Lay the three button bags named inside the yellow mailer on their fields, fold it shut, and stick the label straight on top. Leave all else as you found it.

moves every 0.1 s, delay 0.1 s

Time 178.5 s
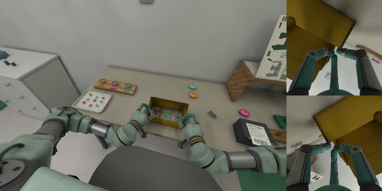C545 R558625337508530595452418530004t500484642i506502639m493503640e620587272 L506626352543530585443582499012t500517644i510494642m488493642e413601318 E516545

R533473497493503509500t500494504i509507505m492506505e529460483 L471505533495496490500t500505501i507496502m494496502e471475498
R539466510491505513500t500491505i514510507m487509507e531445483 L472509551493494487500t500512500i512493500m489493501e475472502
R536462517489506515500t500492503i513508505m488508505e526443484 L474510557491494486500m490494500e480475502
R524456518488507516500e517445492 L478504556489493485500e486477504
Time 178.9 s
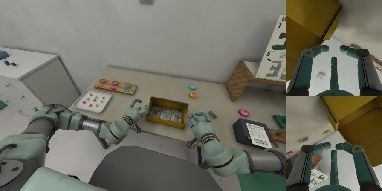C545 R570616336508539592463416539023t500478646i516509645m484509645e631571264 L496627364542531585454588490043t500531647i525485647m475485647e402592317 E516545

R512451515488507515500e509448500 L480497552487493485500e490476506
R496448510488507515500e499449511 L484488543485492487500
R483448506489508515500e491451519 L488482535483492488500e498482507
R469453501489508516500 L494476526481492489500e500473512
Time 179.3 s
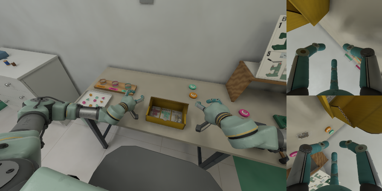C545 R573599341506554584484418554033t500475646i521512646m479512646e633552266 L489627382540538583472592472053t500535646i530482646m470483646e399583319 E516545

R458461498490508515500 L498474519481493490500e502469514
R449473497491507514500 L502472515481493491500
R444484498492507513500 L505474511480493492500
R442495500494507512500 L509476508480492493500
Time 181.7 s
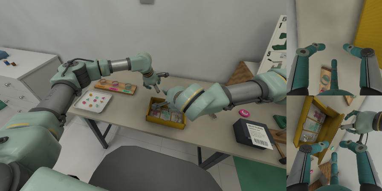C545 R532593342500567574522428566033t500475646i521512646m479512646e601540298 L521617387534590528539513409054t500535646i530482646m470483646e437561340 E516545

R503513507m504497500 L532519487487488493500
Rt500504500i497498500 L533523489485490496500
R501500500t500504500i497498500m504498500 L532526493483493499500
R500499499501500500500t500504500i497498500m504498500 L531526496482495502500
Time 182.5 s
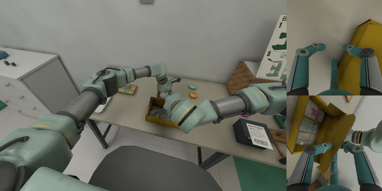C545 R532600344503555583520418553015t500485646i515508646m487507647e597553300 L543635380536593499558477422054t500535646i530482646m470483646e466571338 E516545

R497503495523502496500t500504500i496498500m505497500e496571493 L498502491499500501500
R498504495523502496500t500504500i496498500m505497499e497571487 L498500495
R499505495523502495500t500499500i496498500m505496499e497562484 L500499498500500500500
R500505496523501494500t500499500i496497500m505495499e497551483 Lm499500500
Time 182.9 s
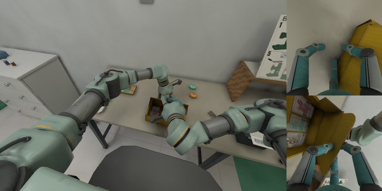C545 R532600344506533594517407531009t500488647i512507647m490507647e596572298 L543636378535594498558476422054t500535646i530482646m470482646e465571338 E516545

R500506497523501494500i501500500m505495499e497540484
R500508498523500493500t500509496i494496496m508493494e498533485
R500508498523500493500t500515493i486491491m516488488e497527487
R500509499523500492500t500520490i480488486m521483483e497524488
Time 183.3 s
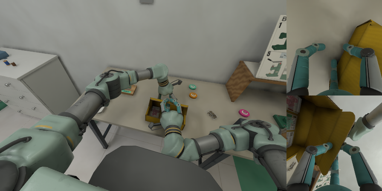C545 R532602343509505600510401504008t500486647i510506646m493508648e595589292 L543636378536593498558476422054t500535646i530482646m471482646e465571338 E516545

R501509501523500492500t500519490i483489488m517485486e497522488 Lm498502500
R501510502522501491500m516487488e496521488
R502515505516502487500i483489488m518487487e495518490 Lm498502501
R502520508509505484500e493515493
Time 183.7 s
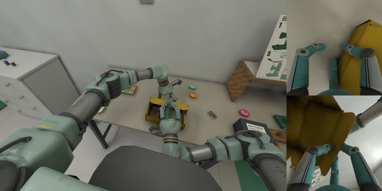C545 R532604342508478597501403477001t500489646i507505645m496505645e594598288 L543636378535594498558476422054t500535646i530482646m470482646e466571338 E516545

R502521512503507484500t500515491m518487486
R502519513499508487500t500513492 Lm498503500
R501511508494504494500
R500504501489501501500t500513492 Lm497504499
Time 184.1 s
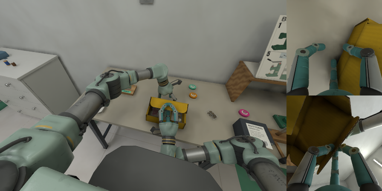C545 R532610345509467594482407469001t500492645i505507645m495507646e591602286 L543636379536593498557476422054t500534646i530482646m471481647e466571338 E516545

R499499496484498506500i484485487
R498497494483497508500
R498496493482497508500 Lm496504500
R498495492483497508500e509494499
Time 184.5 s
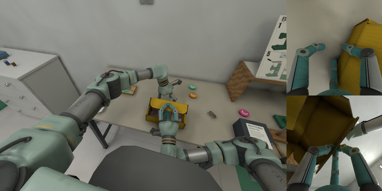C545 R532610343510481598486403482001t500492645i505507645m495507646e593602285 L543636378536593497557476421053t500535646i530482646m471482646e466571338 E516545

R498494492483498508500e507495499 Lm496503500
R497493492484498508500t500510494i488490491m514489490e506496499
R498495494488499505500t500504498i495497497m505497497e504498499
Rt500499500i500501500m499501500
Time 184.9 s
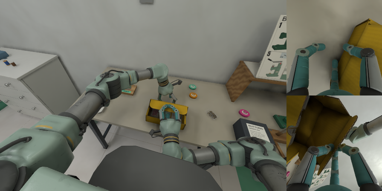C545 R531608340507504600498400504000t500491645i506505645m495505645e596601284 L543636378535593497558476422055t500535646i530482646m467485646e466571338 E516545

Rt500499500i501502500m498502500 Lm501499500
Rt500497500i502502500m497502500 L499498499m502498500
Rt500496500i504502500m497502500 Lm503498500
Rt500491500i509503501m491503500
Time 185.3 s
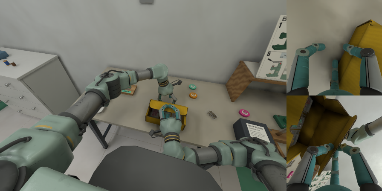C545 R531608339507507599499400507005t500489645i507508645m492508646e596601284 L543636378536593498558476422055t500535646i530482646m468484646e465571338 E516545

Rt500492501i512503502 Lm501499500
Ri511502502m493501501
Ri505501501
R499499498500499500500t500499500i501500500
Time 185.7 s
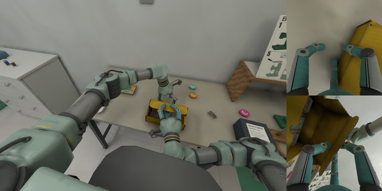C545 R531608339507507599499400507025t500480646i519511647m484510646e596601284 L543636378536593498558476422054t500535646i530482646m470483646e465571338 E516545

R498499491500493500500t500499500m499500500
R496498484500485500500m499500500
R496496481499480499500e530460506
R496492483497479498500i499499500e532449509
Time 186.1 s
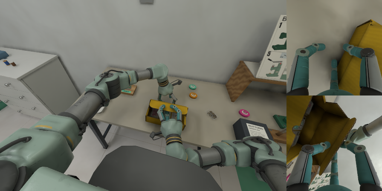C545 R530608336496507600498400507026t500479646i519512647m482511647e602594284 L543636378536593498558476422054t500535646i530482646m470483646e465571338 E516545

R496486489495479496500e527441510
R496480494493480495500e525432510
R495475498492481492500e521424510
R495472501491482490500t500496500i504502500m496502500e516416508
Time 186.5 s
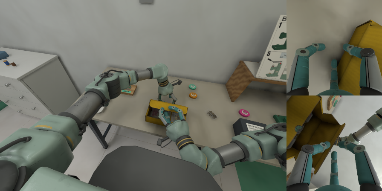C545 R528604333474513596492401511026t500479646i518511647m482510647e609579287 L543636378536593498558476422054t500535646i530482646m470483646e465571338 E516545

R494469503490483489500t500487500i511506500m489506500e510410504 Le504501499
R494468504490484488500t500481500i517509500m483510500e503408499
R494470505490486486500
R495474506491488484500e492419492
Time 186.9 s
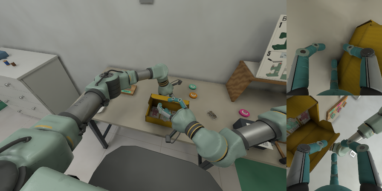C545 R525594334455530584474406520055t500464647i530517647m470517647e613540288 L543636378536593498558476422054t500535646i530482646m470483646e465571338 E516545

R496480506491491482500i503502500e486431492
R497485507491494481500e478436494
R499492506491499480500
R500497506491504480500
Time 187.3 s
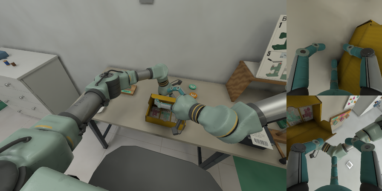C545 R524588336455547576454415525065t500459646i535520647m465521647e609521286 L543636378536593498558476422054t500535646i530482646m470483646e465571338 E516545

R502502506490507481500
R503504506488509483500e453461503
R505505506487509484500e457469502
R505506506486509485500e462477503
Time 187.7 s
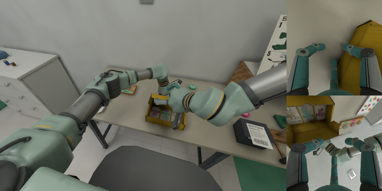C545 R526589338475567570437434541065t500459646i535520647m464521647e589500287 L543636378536593498558476422054t500535646i530482646m470483646e465571338 E516545

R506506507485508486500e467484503
R506506508483508487500e474493505
R506506508482506488500e482502508
R506506508481505488500e488510512
